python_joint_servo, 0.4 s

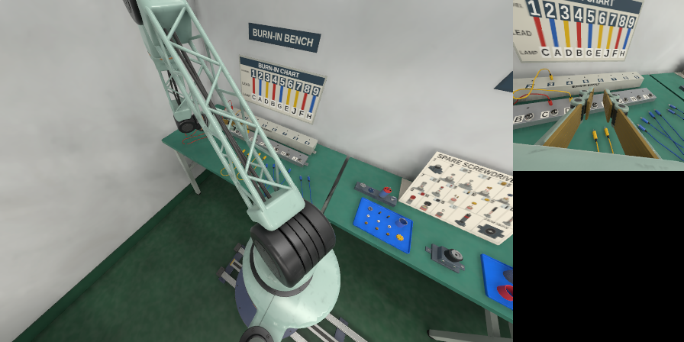R joints 19 53 112 -81 64 -16, 593 -517 1012, -31 -83 -45, -94 35 0, 26. Torso joints 224. Base. Camera 23 147 1648, 36 -52 -78, -82 -57 0
arm.servo_j([0.338, 0.922, 1.960, -1.422, 1.122, -0.284])
arm.gripper.move(0.026)
torso.move(0.224)
base.move(0.000, 0.000, 0.000)

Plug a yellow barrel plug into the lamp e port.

arm.servo_j([0.326, 0.982, 2.146, -1.793, 1.083, -0.012])
